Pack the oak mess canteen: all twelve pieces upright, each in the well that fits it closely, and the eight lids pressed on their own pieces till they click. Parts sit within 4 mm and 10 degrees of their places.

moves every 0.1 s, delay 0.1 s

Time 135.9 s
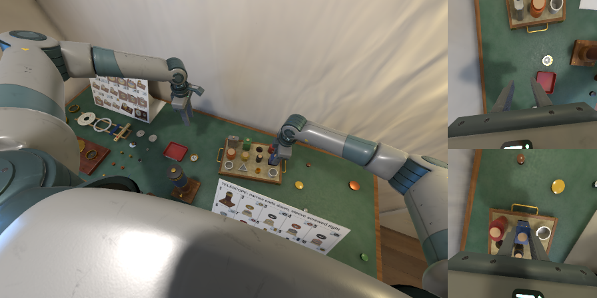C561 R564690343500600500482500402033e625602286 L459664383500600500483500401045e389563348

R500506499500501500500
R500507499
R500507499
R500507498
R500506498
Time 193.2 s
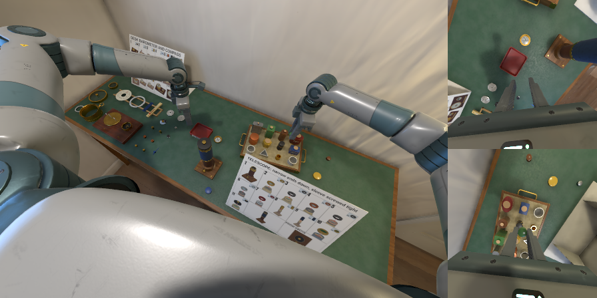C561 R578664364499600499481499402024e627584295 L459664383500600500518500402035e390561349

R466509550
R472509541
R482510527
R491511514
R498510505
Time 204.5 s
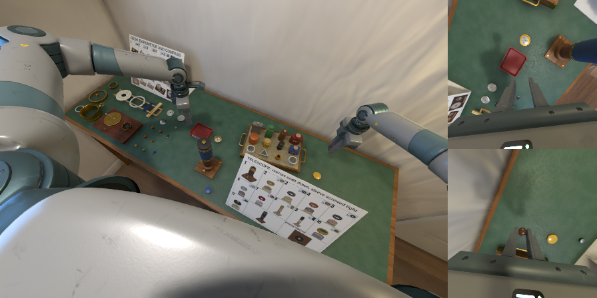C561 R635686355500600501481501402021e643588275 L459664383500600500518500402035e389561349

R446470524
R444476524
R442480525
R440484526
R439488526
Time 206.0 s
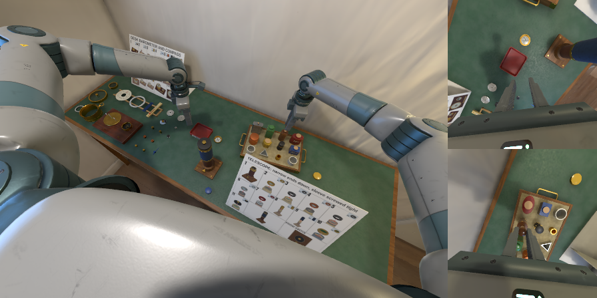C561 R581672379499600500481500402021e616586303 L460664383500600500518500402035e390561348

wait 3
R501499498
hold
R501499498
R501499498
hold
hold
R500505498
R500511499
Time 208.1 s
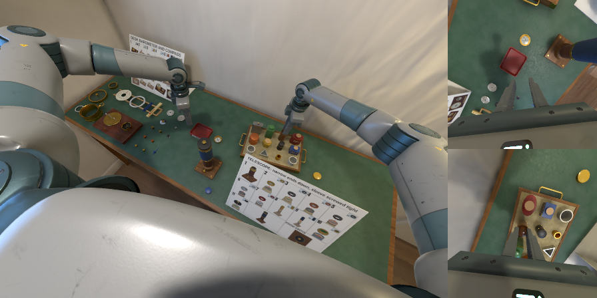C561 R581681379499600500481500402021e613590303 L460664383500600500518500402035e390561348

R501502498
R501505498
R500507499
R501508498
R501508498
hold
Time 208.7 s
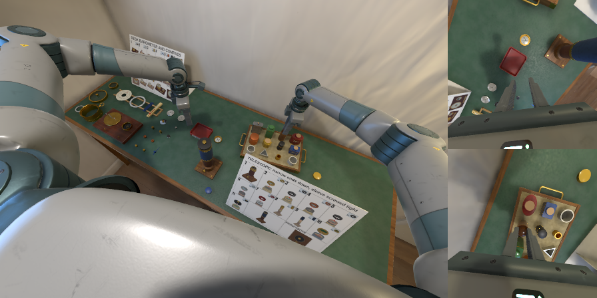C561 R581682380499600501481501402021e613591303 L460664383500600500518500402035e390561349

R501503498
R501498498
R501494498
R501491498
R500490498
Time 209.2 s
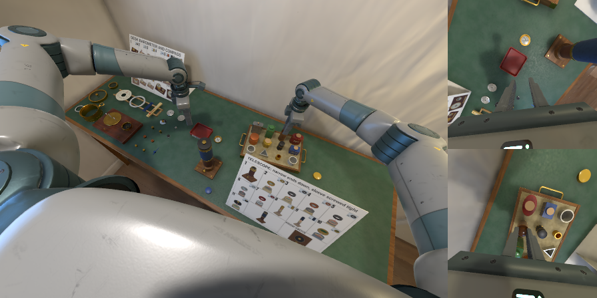C561 R581681379499600500481500402021e613591302 L460664383500600500518500402035e390561348

R500492498
hold
hold
hold
R501503498
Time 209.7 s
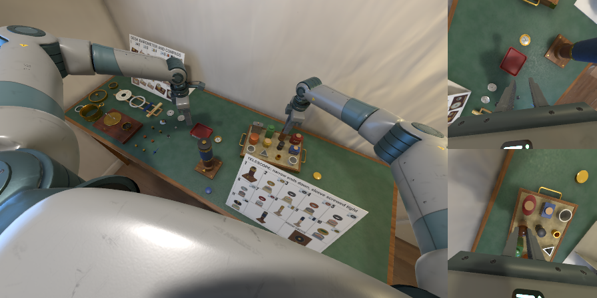C561 R581679379499600501481500402021e614590303 L459664383500600500518500402035e390561348

R500506498500500500510
R500506498500500500508
hold
hold
hold
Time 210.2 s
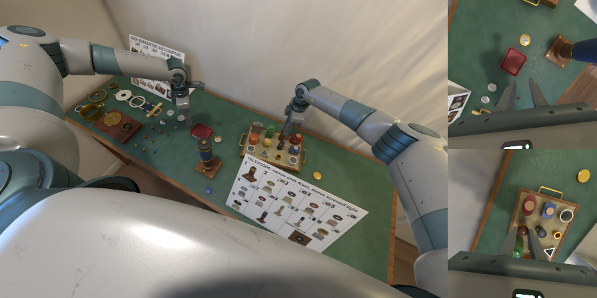C561 R581681379499600500481500402029e613590303 L460664383500600500518500402035e390561348

hold
R501493498
R501487498
R504480494500498500500
R507479489500495500500
R517483476500491500500
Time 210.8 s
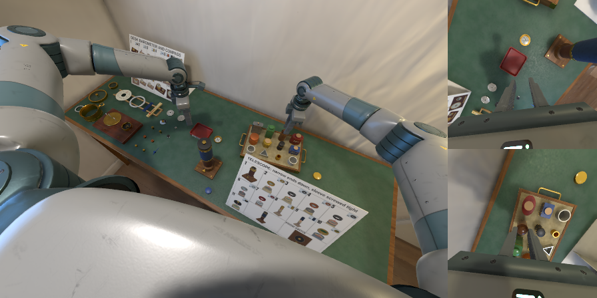C561 R581677379499600500482500402029e614589302 L460664383500600500518500402035e390561348

R526488463500488500500
R534495452500487500500
R538499447500486500500
R539504445499487501500
R539507445499487501525
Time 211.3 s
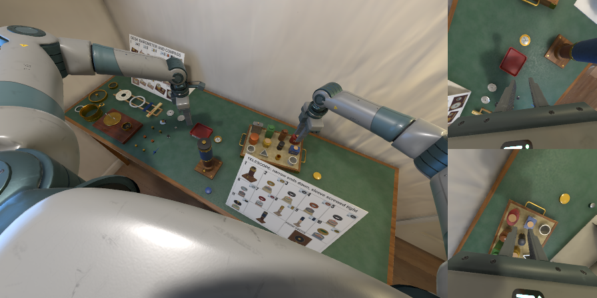C561 R593674363500600501499501400029e630586291 L459664383500600500518500402035e389561349

R539510445499488500500
R539513445499488500500
R538517447499488500500
R536522448499488500500
R533529452499487500500
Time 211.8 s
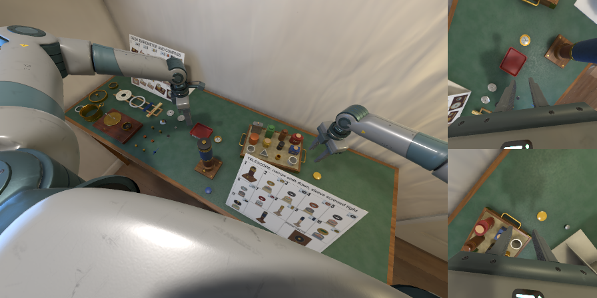C561 R609679341500600501517501401054e647585271 L459664383500600500518500402035e389561349

R530535457500487500500
R523538468500489500500
R515538479500492500500
R507530489
R502522495
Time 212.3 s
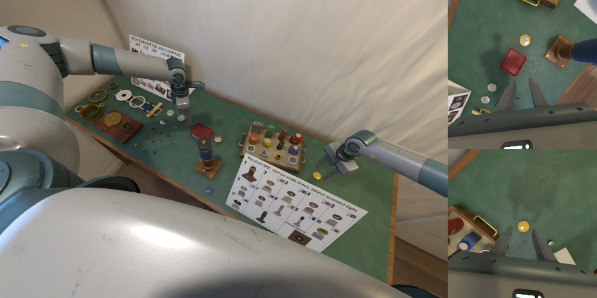C561 R619694328499600500532500405054e652589258 L459664383500600500518500402035e389561349

R500512498
R500506499
hold
R500500499
hold
hold
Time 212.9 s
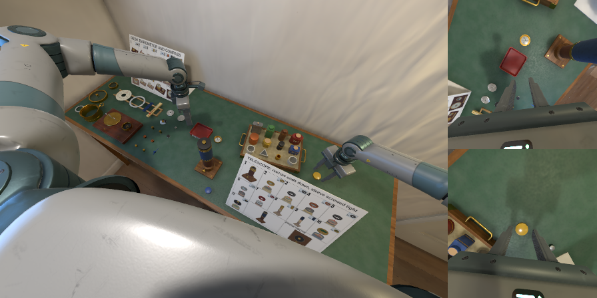C561 R619699327500600500533500406054e651592258 L459664383500600500518500402035e389561349

hold
hold
R499499500
hold
R499499500
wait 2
R499504500
R499508500
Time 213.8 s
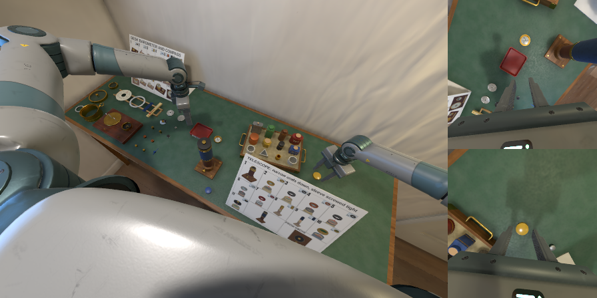C561 R619699327500600500533500406054e651592258 L459664383500600500518500402035e389561349

R499513500
R500515500
R500514499
R500510499
R500505499
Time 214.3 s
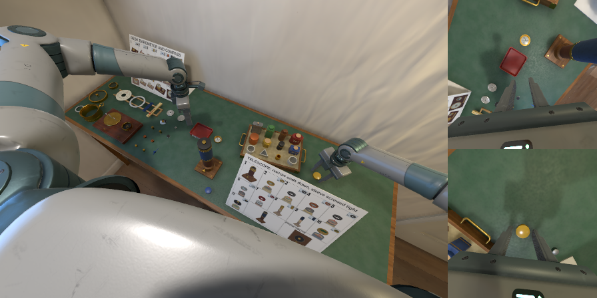C561 R619704327500600500533500406054e649594259 L459664383500600500518500402035e390561349

hold
hold
R500499499500500500460
R500499499500500500460
R500499499500500500462
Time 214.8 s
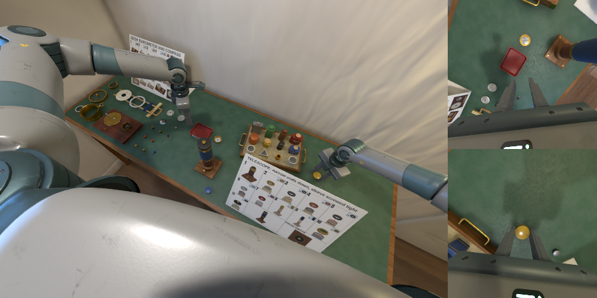C561 R619705327500600500533500406038e649595259 L459664383500600500518500402035e390561349

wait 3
R499492499
R499482500
R497465501
R493451504500499501500e510475503
R483443510500498501500
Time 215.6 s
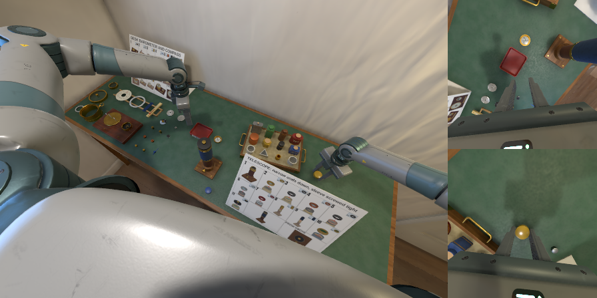C561 R619700328500600500533500406037e650593258 L459664383500600500518500402035e389561349

R472443518500497500500
R461450526499496500500
R454458532499496500500
R448467536499496500500
R445475537500496500500
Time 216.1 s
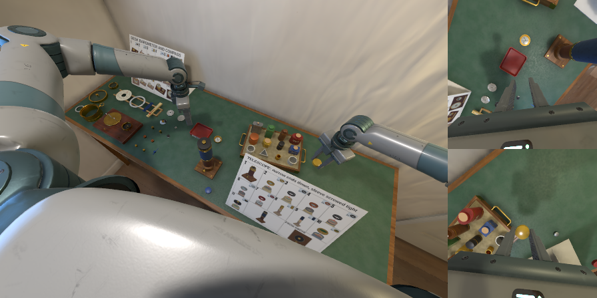C561 R607679336499600500537500407037e650584267 L459664383500600500518500402035e389561349

R443482538500496500500
R442487539501496500500
R442491541501496500500
R441495541501496500500
R442499540501496500500
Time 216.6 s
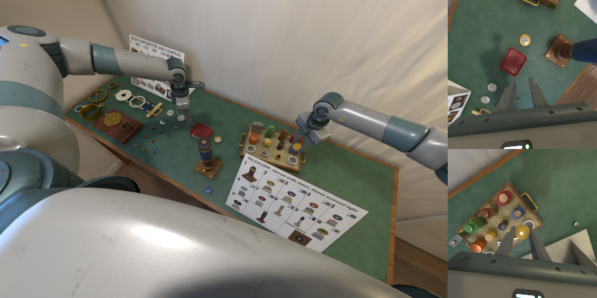C561 R584672352499600500542500409037e636585286 L459664383500600500518500402035e390561349

R444502538501496500500
R451504534501495500500
R460506528501495500500
R474509517
R487511508
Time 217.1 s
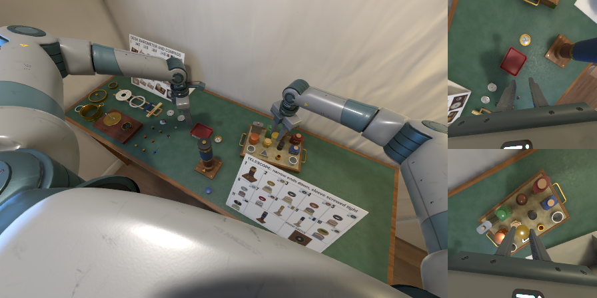C561 R562673367500600499548500412037e616587303 L460664383500600500518500402035e390561348

R496509502
R500505500
R500502499
hold
hold
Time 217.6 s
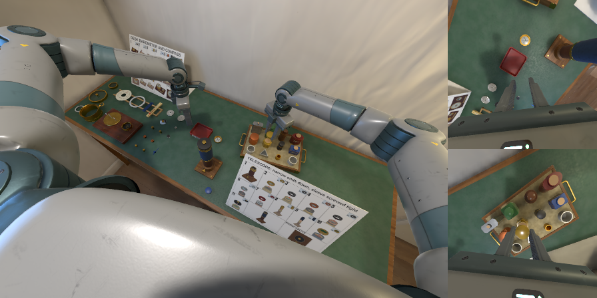C561 R559676370499600500549500413037e611589305 L460664383500600500518500402035e390561349

hold
hold
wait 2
R502499498
hold
hold
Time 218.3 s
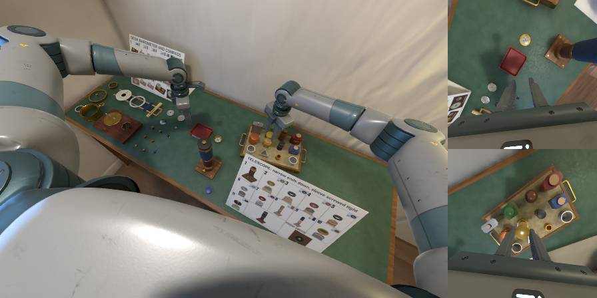C561 R559677370499600500549500413037e611589305 L460664383500600500518500402035e390561348

hold
hold
R501509498
R501520498
R501527498
R500526498
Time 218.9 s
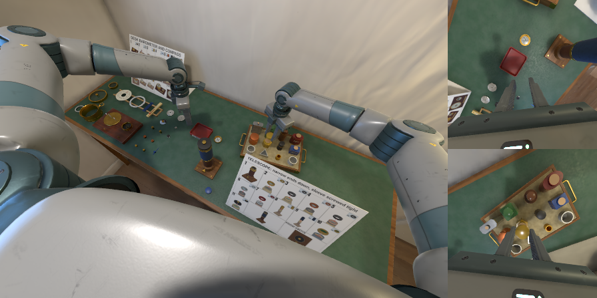C561 R559679369499600500549500413037e611590304 L460664383500600500518500402035e390561349

R500520499
R500514498
R501509499
R501507499
hold
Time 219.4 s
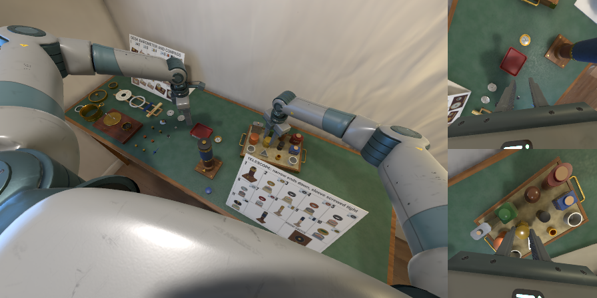C561 R559688369500600500549500413037e608594304 L460664383500600500518500402035e390561348

hold
hold
hold
R501502498
R501505498
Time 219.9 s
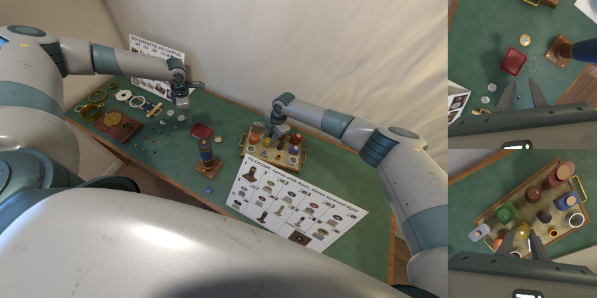C561 R559689369499600500549500413037e608595303 L460664383500600500518500402035e390561348

R501507499
R501508498
hold
hold
R502502498
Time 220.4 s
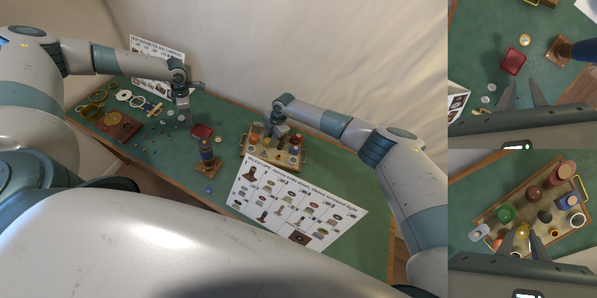C561 R559690370499600501549501413037e607596304 L460664383500600500518500402035e390561349

R502498498
R502494498
R501491498
R501490498
R501492498
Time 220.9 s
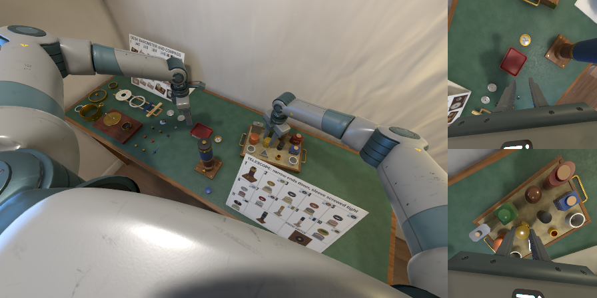C561 R559689369499600500549501413037e608595303 L460664383500600500518500402035e390561348

hold
hold
hold
R501502498
R501506498500500500510
R501507498500500500508
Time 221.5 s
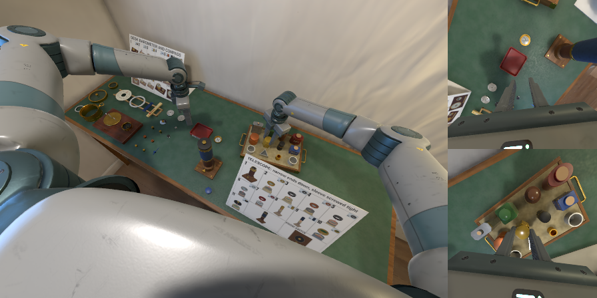C561 R559687369499600500549501413037e609594303 L460664383500600500518500402035e390561348

hold
hold
hold
hold
hold
hold
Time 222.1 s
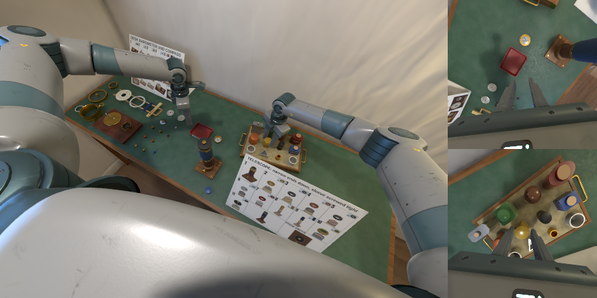C561 R559690369499600500549501413045e608595303 L460664383500600500518500402035e390561348

R500491498
R500483498
R501471499
R502464499
R508463497500502500500
R517469494499504500500
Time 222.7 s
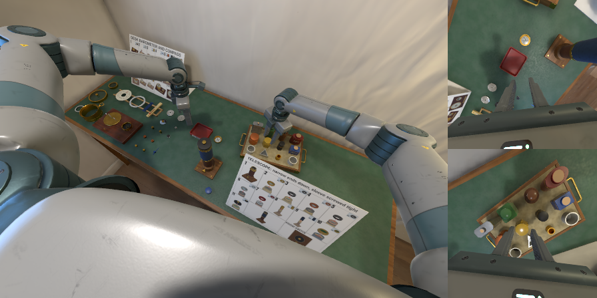C561 R559682369499600501549501413045e611591304 L460664383500600500518500402035e390561348

R534475490499508500500
R549479486500511500500
R561482481500514500500
R565484478500514500500
R566487475499514500500
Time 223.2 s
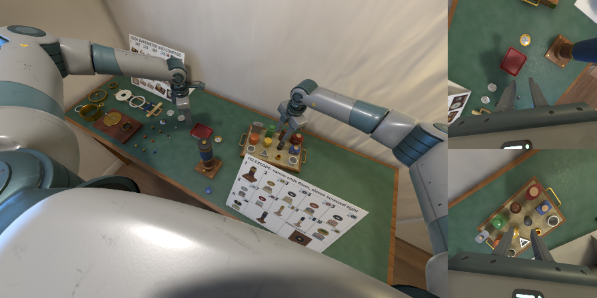C561 R573672366500600501538501408045e623585298 L460664383500600500518500402035e390561348

R566488474500513500500
R565489471500512500500
R564490469500512500500
R563491465499512500500
R561492462499512500500
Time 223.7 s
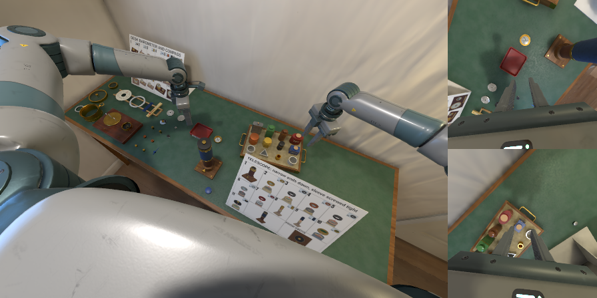C561 R598667357500600501522501403045e641581282 L459664383500600500518500402035e389561348

R558493458500512500500
R555494454500512500506
R551495450500512500500
R546495446500513500500
R539497441500513500500
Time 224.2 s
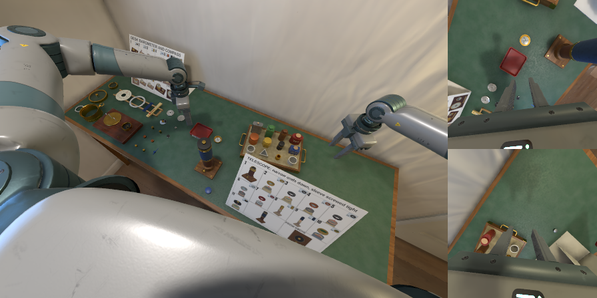C561 R624664339500600501503501400051e655577261 L459664383500600500518500402035e389561349

R533498436499513500500
R525500433499513500500
R517501431499513500500
R508504429500513500500
R501505429500513501500e508484442
